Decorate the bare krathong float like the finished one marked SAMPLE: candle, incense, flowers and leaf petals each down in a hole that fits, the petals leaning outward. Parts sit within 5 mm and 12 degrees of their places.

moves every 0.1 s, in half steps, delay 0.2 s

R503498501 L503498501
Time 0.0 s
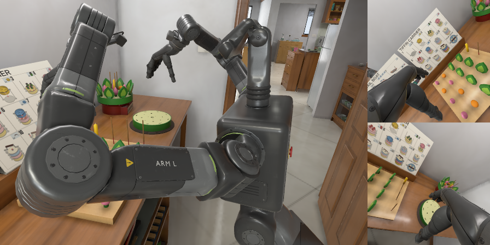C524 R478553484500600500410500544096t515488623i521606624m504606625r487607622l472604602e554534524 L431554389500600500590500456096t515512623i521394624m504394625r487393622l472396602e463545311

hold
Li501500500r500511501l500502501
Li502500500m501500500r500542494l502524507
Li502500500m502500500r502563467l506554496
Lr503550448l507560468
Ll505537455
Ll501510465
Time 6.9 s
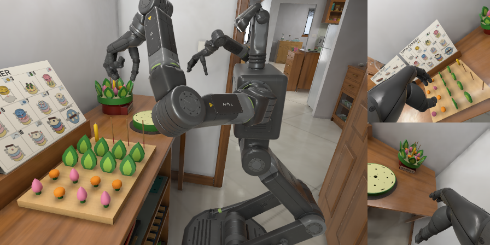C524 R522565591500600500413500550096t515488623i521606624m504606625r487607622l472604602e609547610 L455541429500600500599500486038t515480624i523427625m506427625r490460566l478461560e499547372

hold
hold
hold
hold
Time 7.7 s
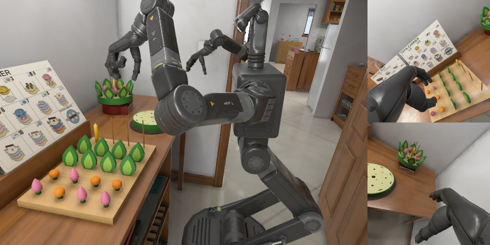C524 R522565592499600500413500549096t515488623i521606624m504606625r487607622l472604602e610547610 L455541430500600500599500486038t515480624i523427625m506427625r490460566l478461560e499546373

L498544472499492503500e544504451
L498570461502482506500e558516440
L498588458501472509500
L497600456501464509500
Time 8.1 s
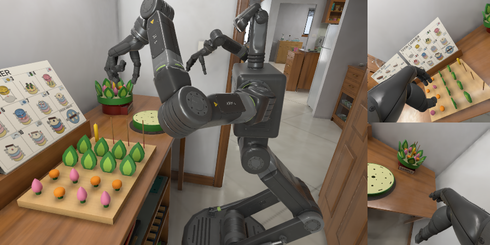C524 R522565592499600500413500549096t515488623i521606624m504606625r487607622l472604602e610547610 L455548426498600500600502492038t515480624i523427625m506427625r490460566l478461560e506547366

L498598461501464512500
L498598461499464513500
L498596461498464511500
L498598461497462509500
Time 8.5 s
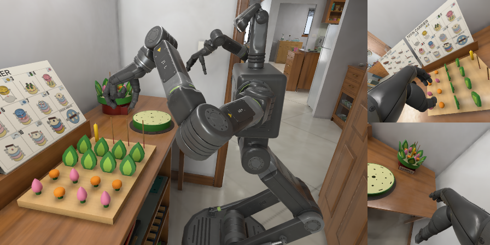C524 R522565592499600500413500549096t515488623i521606624m504606625r487607622l472604602e610547610 L454568417490600499598510517038t515480624i523427625m506427625r490460566l478461560e515556358

L498598461497462509500
L497600463495464511500
L497600463495464511500e513524494
L497600463494466509500e506524498
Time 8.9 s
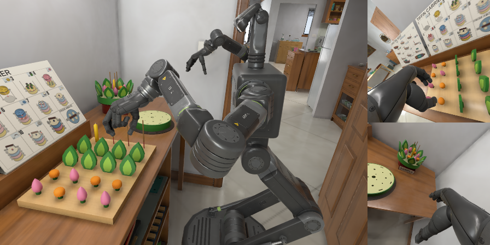C524 R522565592499600500413499549096t515488623i521606624m504606625r487607622l472604602e610547610 L454588409484599493590517541038t515480624i523426625m506427625r490460566l478461560e520562355

L496596464496470508500e502528503
L495582474496480505500e501524502
L495560482
L496532491
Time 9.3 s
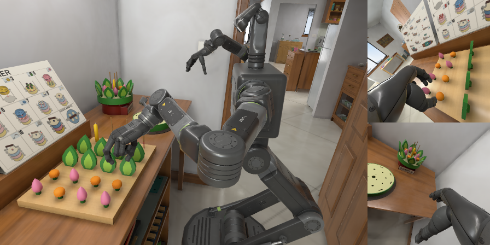C524 R522565592499600500413499549096t515488623i521606624m504606625r487607622l472604602e610547610 L453607402481597487579523557038t515480624i523426625m506427625r490460566l478461560e521567355

L499512496500498500500
hold
L498498501
hold
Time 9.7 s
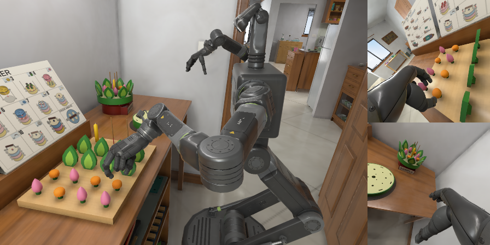C524 R522565592499600500413499549096t515488623i521606624m504606625r487607622l472604602e610547610 L453612401481597486578524559038t515480624i523426625m506427625r490460566l478461560e522568354

hold
hold
L497498499
hold
L497500499
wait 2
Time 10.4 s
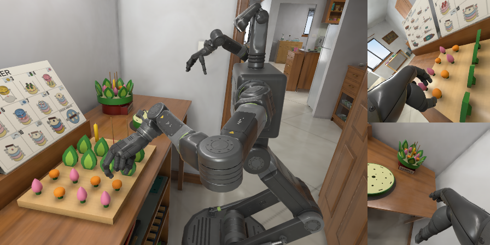C524 R522565592499600500413499549096t515488623i521606624m504606625r487607622l472604602e610547610 L452611401481597486578524559038t515480624i523426625m506427625r490460566l478461560e522568355

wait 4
L498520497
L497540495
L494550492499500498500
L493546493t500497500i500503500m500503500
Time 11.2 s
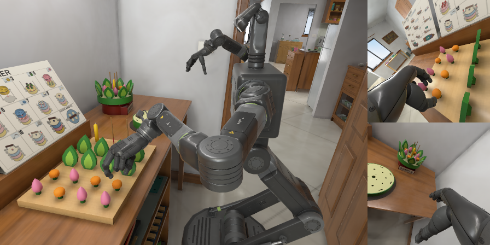C524 R522565592499600500413499549096t515488623i521606624m504606625r487607622l472604602e610547610 L452614401481597486578524558038t515480624i523426625m506427625r490460566l478461560e522569355

L493528497t500495500i500505500m500505500
L496512498i500505500
Lt500496500i500505500m501505500
Lt500496500i500505500m501505500
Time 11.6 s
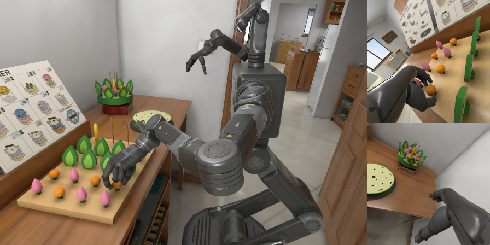C524 R522565592499600500413499549096t515488623i521606624m504606625r487607622l472604602e610547610 L451621400481597485578524558030t515476624i523431625m506431625r490460566l478461560e522571355

Li500505500m500505500
Lt500501500i500503500m499500500
Lt500495499i500502499m500502499r500500499
Lt501488497i499504498m500505497r500500497l501500497
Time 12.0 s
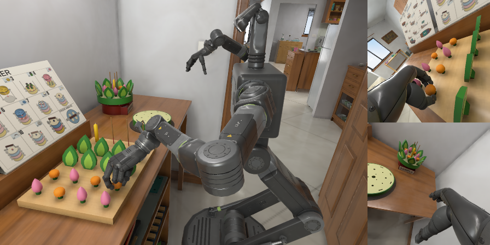C524 R522565592499600500413499549096t515488623i521606624m504606625r487607622l472604602e610547610 L451621400481597485578524558025t515475625i524435626m506435626r490460566l478461560e522571355

Lt501486497m500506498
L498494501t501490498m500504499r500500497
L498472501m500504499r500500497l501500498
L498442501m500505498r500500497l501500498
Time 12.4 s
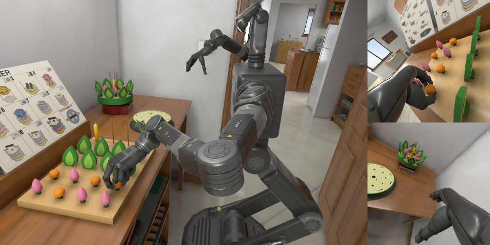C524 R522565592499600500413499549096t515488623i521606624m504606625r487607622l472604602e610547610 L451621400481597485578524558023t515473624i523435625m506435625r490460563l479461557e522571355

L501406504500504500500i500505499r500500497l500500498
L502380513500508500500r500500497l500500498
L503368529500514500500t500490497l500500498e485462503
L503376548500520500500t500489497i499505499m500506498r500499497l500499498
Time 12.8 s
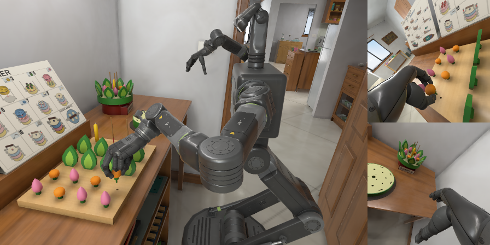C524 R522565592499600500413499549096t515488623i521606624m504606625r487607622l472604602e610547610 L452601402481597486580524556023t516473624i524435625m506435625r490460559l479461554e522567354

L509396578500526500500t501488497l500499498
L511424603499530498500t501487497i499506499
L512458624499532498500r499499499l500499499
L512482634500532500500i499506498m499507498e418494569
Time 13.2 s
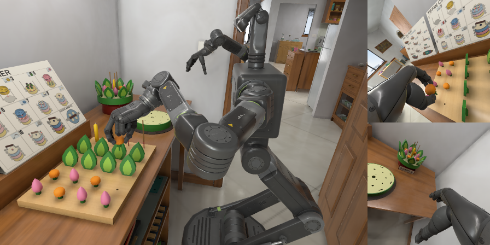C524 R522565592499600500413499549096t515488623i521606624m504606625r487607622l472604602e610547611 L454582418478597490589524540023t515473624i524435625m507435625r490459557l479460552e513562359

L514496640502532499500r500498499l500499499e421482576
L514500637500532500500e429460578
L516500636500532500500e438444580
L516500636500530500500e441452585
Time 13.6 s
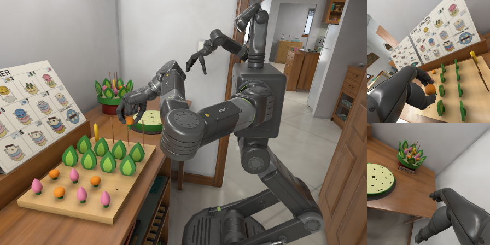C524 R521565592500600500413500549096t515488623i521606624m504606625r487607622l472604602e609547611 L457581447477597494595524519022t515473624i524435625m506435625r490457556l478458551e497558374

L516498636502530499500e445472594
L516500636502532499500e451488600
L514500637503532501500e458494603
L513500635503532501500e466496604
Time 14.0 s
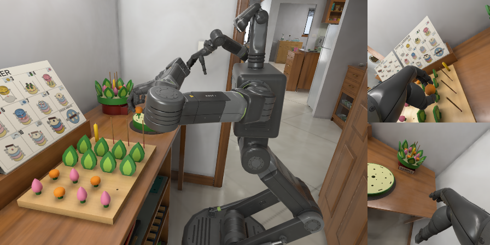C524 R522565592500600500413500549096t515488623i521606624m504606625r487607622l472604602e609547611 L460581474476597499597524499022t515473624i524435625m506435625r490457556l478458551e486551394

L516500636502532499500e473498604
L516498633500532500500e481496601
L516500636501532502500e488496604
L513500635503532501500e493500598
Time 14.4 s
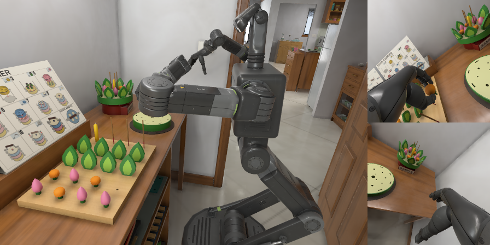C524 R521565592500600500413500549096t515488623i521606624m504606625r487607622l472604602e609547611 L463582502477597504595523477022t515473624i524435625m506435625r490457556l478458551e480550415

L514498633503532501500e500502598
L514500633503530501500e506504599
L514506633503530501500
L514518633503532501500
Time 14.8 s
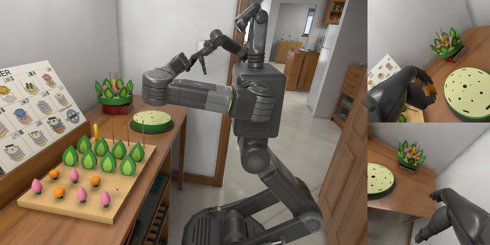C524 R521565592500600500413500549096t515488623i521606624m504606625r487607622l472604602e609547611 L466582527478597509589523460022t515473624i524435625m506435625r490457556l478458551e480549435

L512548617501528502500
L510578594501524502500
L505600562503518501500
L500606533503512501500
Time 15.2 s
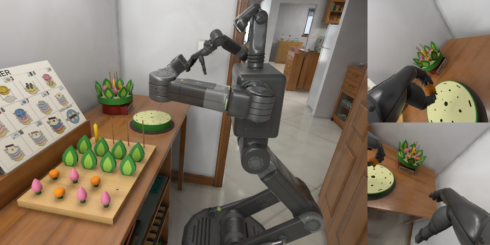C524 R522565592500600500413500549096t515488623i521606624m504606625r487607622l472604602e609547611 L469591551480597512579523444022t515473624i524435625m506435625r490457556l478458551e483556452

L499584510
L498556501
L499526498
hold
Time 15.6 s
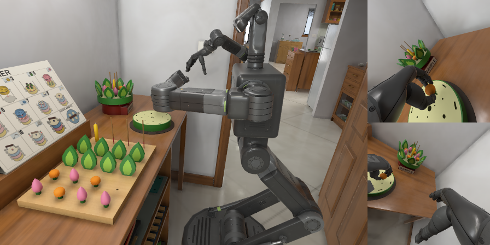C524 R521565592500600500413500549096t515488623i521606624m504606625r487607622l472604602e609547611 L469608556481597514576524440022t515473624i524435625m506435625r490457556l478458551e485566455

hold
hold
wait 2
L501498494
hold
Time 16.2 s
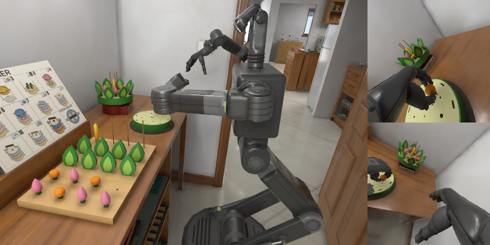C524 R521565592500600500413500549096t515488623i521606624m504606625r487607622l472604602e609547611 L469609556481597514576524440022t515473624i524435625m506435625r490457556l478458551e485567455

hold
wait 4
L501500497
L503504498
L505508497
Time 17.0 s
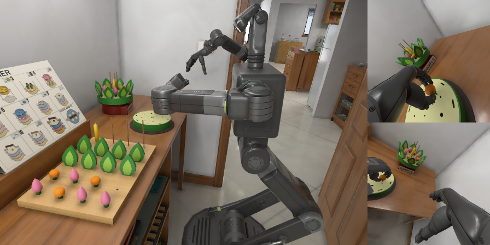C524 R521565592500600500413500549096t515488623i521606624m504606625r487607622l472604602e609547611 L470609556481597514576524440022t515473624i524435625m506435625r490457556l478458551e485567454

L506510498
L503510498
L502510499
L501510497
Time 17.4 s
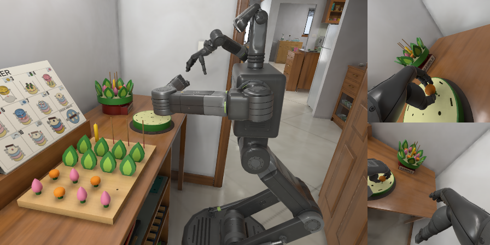C524 R522565592500600500413500549096t515488623i521606624m504606625r487607622l472604602e609547611 L470612556481597514576524440022t515473624i524435625m506435625r490457556l478458551e485569454

L501510497
L501510497
L499510498499500498500
L499512498t500487497m501506498
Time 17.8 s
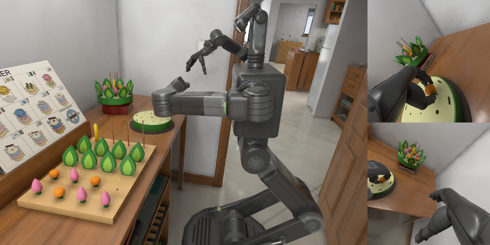C524 R521565592500600500413500549096t515488623i521606624m504606625r487607622l472604602e609547611 L471614555481597514576524440022t515473624i524435625m506435625r490457556l478458551e485570454

L500512500496500498500e504496509
L500512500
hold
hold
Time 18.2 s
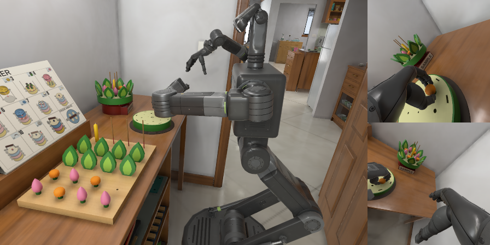C524 R521565592499600500413500549096t515488623i521606624m504606625r487607622l472604602e609547611 L470616556482598512577522439023t515473624i524435625m507435625r490457556l478458551e486570455

hold
Lt500491497i499504499m500504498
Lt500498500i500501500m500501500
Lt500501500i500499500m500499500
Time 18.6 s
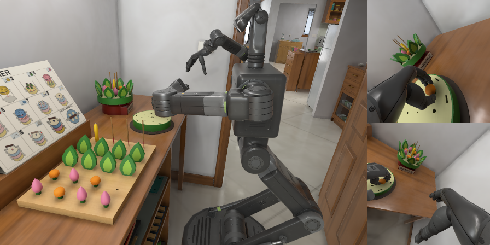C524 R521565592500600500413500549096t515488623i521606624m504606625r487607622l472604602e609547611 L470617556482598512577522440023t515473624i524435625m507435625r490457556l478458551e486570455

Lt500501500i500498500m500499500
Lt500501500i500498500m500498500
Lt500502500i500497500m500497500
Lt500503500i500497500m500497500
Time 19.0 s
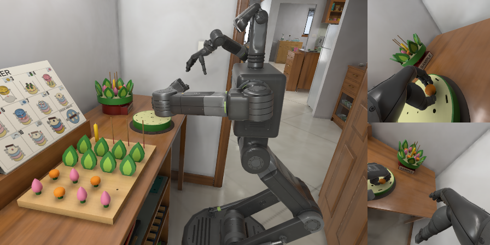C524 R522565592500600500413500549096t515488623i521606624m504606625r487607622l472604602e609547611 L470617556482598512577522440027t515475624i524433625m507433625r490457556l478458551e486570455

L499492498t500502500m500497500r500501502l500501501
L501470497t500503500i500496500m500495500r500501504l500501504
L499440496l501502506
L496406483i500497500r500501506
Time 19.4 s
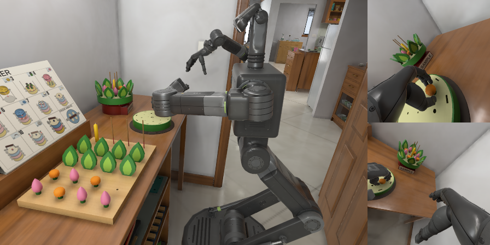C524 R521565592500600500413500549096t515488623i521606624m504606625r487607622l472604602e609547611 L470613556482598512577522440035t515478624i524429625m507428626r490458559l478459553e485569455

L493386464500498500500m499500500l500500502e486436476
L488392431500496500500r500501505l500500502e479424442
L481414402500496500500r499500502e477436419
L474448378500494500500r500500502l501501502e479466392
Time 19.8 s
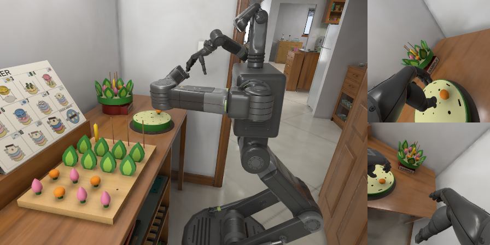C524 R522565592499600500413500549096t515488623i521606624m504606625r487607622l472604602e609547611 L468593546481597512578522441038t515479624i524427625m506427626r491460565l478460557e482558449

L472474367500494500500r500500501e485490380
L472492360499492498500l500500501e493502373
L471498358499492498500l500500501e503506366
L471500358499494498500e514506366
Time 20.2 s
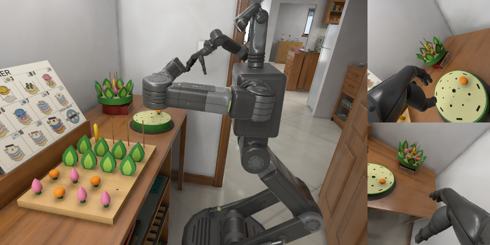C524 R521565592500600500413500549096t515488623i521606624m504606625r487607622l472604602e609547611 L463588520481597512580523445038t515479624i524427625m506427626r490460566l479461559e479554425

L472500360500494500500e526506363
L474500359500494500500e539506366
L474500359500492500500e550510369
L472500360501492497500e561506375
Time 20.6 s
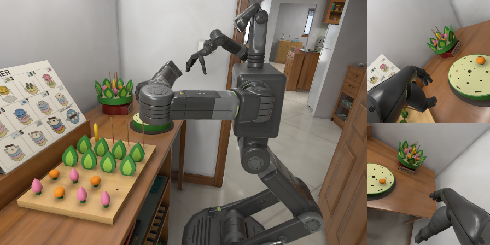C524 R521565592500600500413500549096t515488623i521606624m504606625r487607622l472604602e609547611 L458587496480597511582523448038t515479624i524427625m506427626r490460566l479461560e484555398

L472500360501494497500e574504379
L470498361500494500500e582504385
L473498362500494500500e586504402
L473500362500492500500e592504410
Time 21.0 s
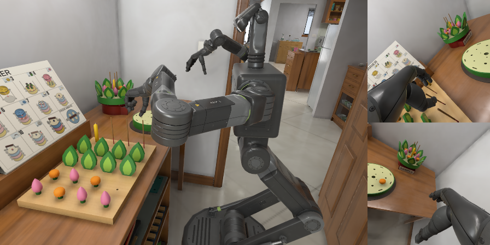C524 R522565592500600500413500549096t515488623i521606624m504606625r487607622l472604602e610547610 L451587465480597511585523452038t515479624i524427625m506427626r490460566l479461560e498556373

L472498360500492500500e596502420
L470498361500494500500e593502434
L470498361500494500500e589498446
L470502361500494500500
